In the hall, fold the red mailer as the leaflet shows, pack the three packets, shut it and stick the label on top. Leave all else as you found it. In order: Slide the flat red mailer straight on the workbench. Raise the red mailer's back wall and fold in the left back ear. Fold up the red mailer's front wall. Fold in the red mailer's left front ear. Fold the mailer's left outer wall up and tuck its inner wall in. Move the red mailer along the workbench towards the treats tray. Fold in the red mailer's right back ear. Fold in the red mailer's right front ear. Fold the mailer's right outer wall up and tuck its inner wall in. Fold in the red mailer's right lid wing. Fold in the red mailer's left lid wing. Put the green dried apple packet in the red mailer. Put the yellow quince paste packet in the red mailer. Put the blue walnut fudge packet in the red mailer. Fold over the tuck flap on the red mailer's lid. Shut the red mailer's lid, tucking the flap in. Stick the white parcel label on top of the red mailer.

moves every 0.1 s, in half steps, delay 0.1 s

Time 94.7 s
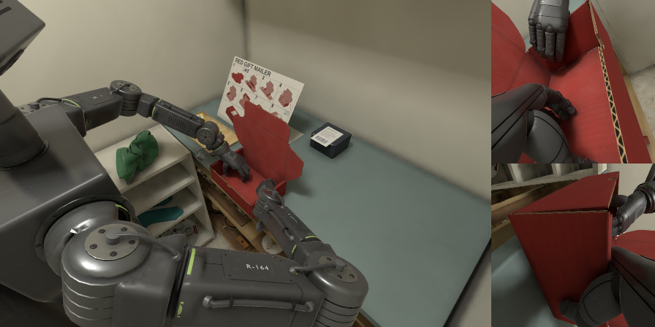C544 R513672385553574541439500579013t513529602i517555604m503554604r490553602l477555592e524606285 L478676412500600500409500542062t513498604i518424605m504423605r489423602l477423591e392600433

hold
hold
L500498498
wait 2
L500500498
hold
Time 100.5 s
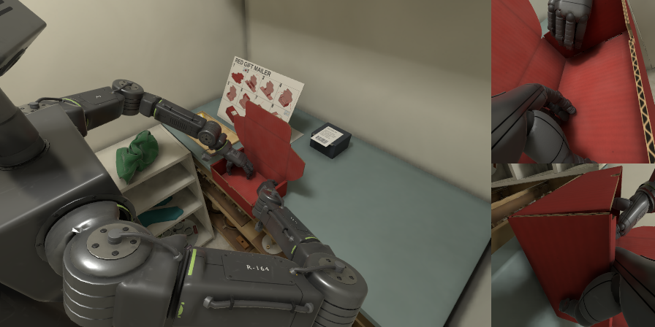C544 R514673384554575538442501582004t513530604i518546605m504548604r490548602l476547591e524607285 L482676414500600499403500526062t513498604i518424605m503424605r489423602l477423591e394599433

R503508495t502515494i498493498m500499500
R503514495t501512496i499494498
R503518497t501510497i500495498m500499500 L500504498
R503524497t502509497m499500500r500498499 L503510497
R503528497t502509497r500499500l500499500 L505516497
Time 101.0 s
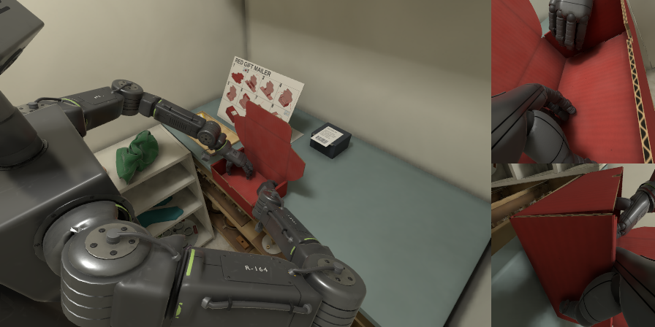C544 R514673384554575538442500582006t511529604i518547605m504548605r489548602l476548592e524607285 L481676414500600499403500526062t513498604i518424605m503423605r489423602l477423591e394599433

R503532495t502508498i499496499 L505518497
R505530495502500499500m501500500 L505516497
Rt503508498l501498499
Ri500497499
Rt504507498 Lt500498500m500497501
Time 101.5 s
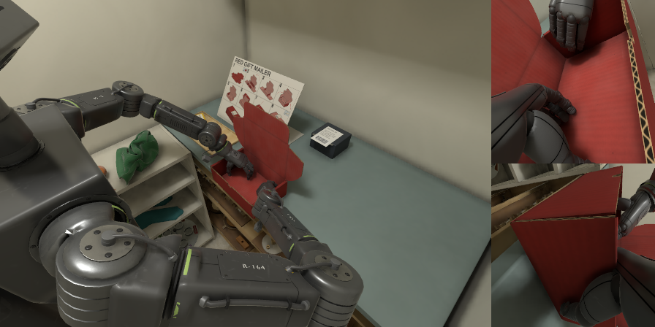C544 R513674384553577536443501582007t510528604i517546605m504549605r489548602l476547592e524607286 L482677414501600500403501526062t513500604i518424605m503426604r489423602l477423591e395600432

Rl501499500 Lm500496501
R507522498t503505499i500498499 Lt500497500
R507506496t501502500i500499500l501500500 Lt500497501m500495502
R507484496t500499500i500501500m500501500r500501500l500500499 Lt500496501
R505444495t500499500i500501500m500502500r500502500l500501500 Lm500494502
R501406494507500496500t500498500i500501500m500502500r500502500l500502500 Lt500495501i500499500
R495396486499510506500t500497500i500501500m500502500r500502500l499502500 Lm499492502
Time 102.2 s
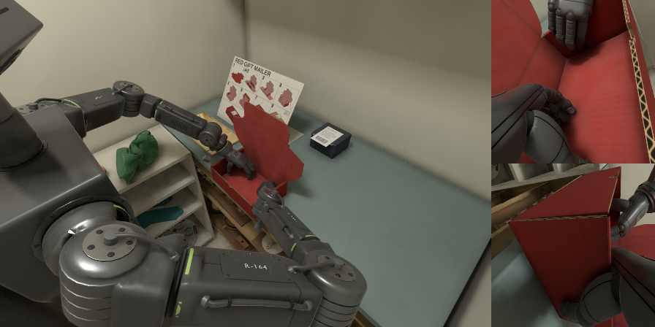C544 R514670383554576537443501582010t510527604i518549606m504550605r489551602l476550592e526603284 L483677414501600499403501526062t513500604i518424605m504427605r489423602l477423591e395600432

R489412477488520515500t500494500i500506499m500505500r500505499l500506500e520430495 Lt499494501m499491502
R488434472481528524500t501489500i499513499m500511500r500511500l500511500e516436500 Lt499493500
R493448471481532528500t502485500i499519498m500515500r500511500l500516500e511452499 Lm500490501
R499464473484532531500t502483500i500519500m500518500r501514501l500520500e506468491 Lt500493500
R504478474490534532500t502485500i500515500m500515500r500516500l500517499 Lt500493500m500489501
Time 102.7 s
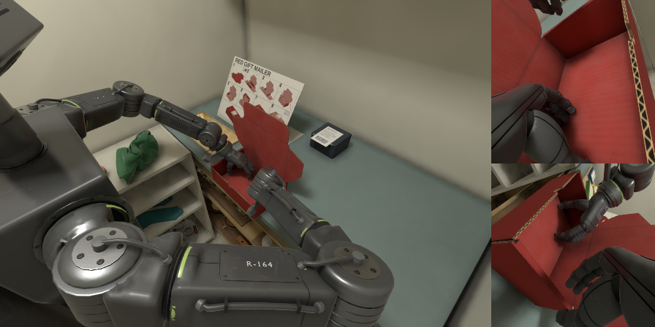C544 R512654378549584523455502589032t511517604i517562605m504561605r489560602l476560592e528593283 L482677414501600500403501526062t513499604i518423605m503426605r489423602l477423591e395600432

R509488473494534533500r500513500l501510498
R510490476497534534500l501504499 Lm499488501
R512490476497534534500 L499514498500502500500
R512490478497532534500
R512490478496532534500 Lt499496501
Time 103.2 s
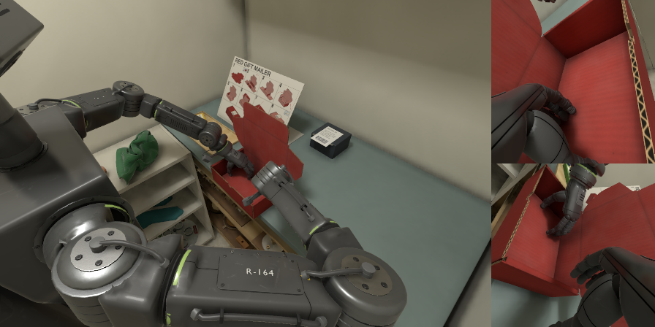C544 R513651372528596507481498598062t513502604i517577605m504576605r489576602l477577591e529590277 L482677414501600500404501526061t513497604i518423605m503422605r489423602l477423591e394600432

R510490478495532536500 Lm500493501
R510490478495534536500 L499516498500500502500
R510490478497534534500 Lm500497501
R517494484502534533500 Lm500498501
R524498487506534533500 Lt499497500m500499501
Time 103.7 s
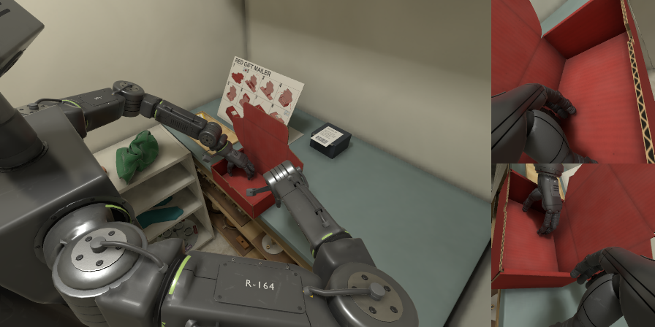C544 R514649367505600501504499600062t513502604i517577605m504576605r489576602l477577591e528589273 L483677414501600500404501526063t513497605i518423605m503419605r489423602l477423591e395600432

R529504493511534532500
R530506495513534530500 Lm501500501
R532504496513536530500 Lm501501501
R530504495513536530500
R530504497513536530500e494504476 L496516499m501502501
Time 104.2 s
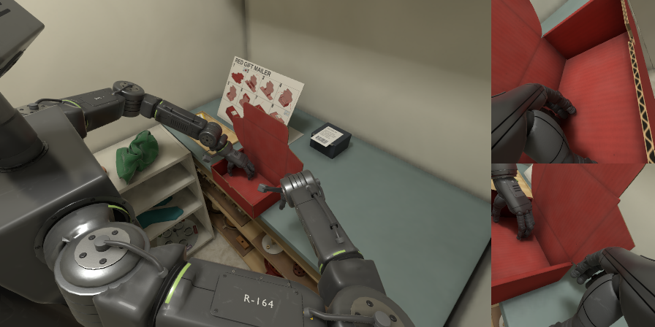C544 R519649366483598510530496595062t513502604i517577605m504576605r489576602l477577591e527591266 L483677414501600500404501526064t513498605i518423605m503420605r489423602l477423591e395600432

R530504497515534531500e495500480 Lm501503502
R529504499515534531500e494504482 Lt498496500m501504502
R530502497513534530500
R529502499513534530500 Lm500505501
R530502503513536528500
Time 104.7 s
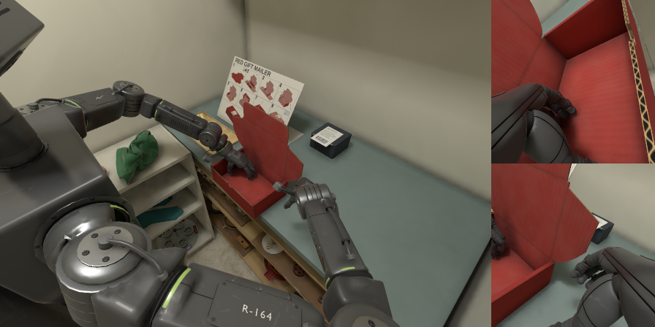C544 R525649366465590526554496584062t513502604i517577605m504576605r489576602l477577591e526592262 L483677414501600500404501526064t513498604i518423605m503420606r489423602l477423591e395600432

R538502530516536527500 Lm500506501
R539502559517536523500 Lm501506501
R505502580515528516500 Lm501507501
R464502578510518509500
R440502541504510501500 Lm501508501
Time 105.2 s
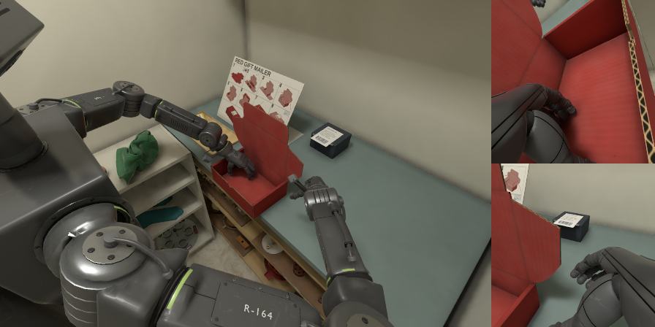C544 R532649374458578546574501567062t513502604i517577605m504576605r489576602l477577591e525597266 L483677414501600500404501526064t513499604i518423605m503421605r489423602l477423591e395600432

R438500499498506493500 Lt498494500
R438500476492504483500 Lm501509500
R435500479488506474500i501499500
R433502495488504464500 Lm501510500
R434502510488500458500i501496501e497528536 Lt499494501
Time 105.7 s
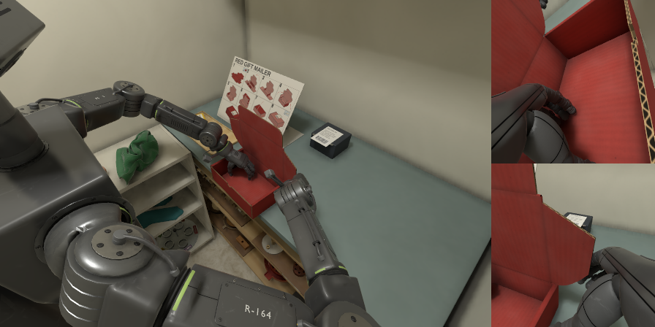C544 R518650375468583546578496562064t513502604i517579605m504577605r489576602l477577591e523605267 L483677414501600500404501526061t511498604i518423605m504426605r489423602l477423591e395600432

R441504522489498454500 Lt501494501m499503501
R447506530489498452500 Lm499499502
R458506537492498450500i501496501 Lt503494501m499497502
R465506541494496451500 Lt504494501m500494502
R474506547496498451500 Li500501500m500492502
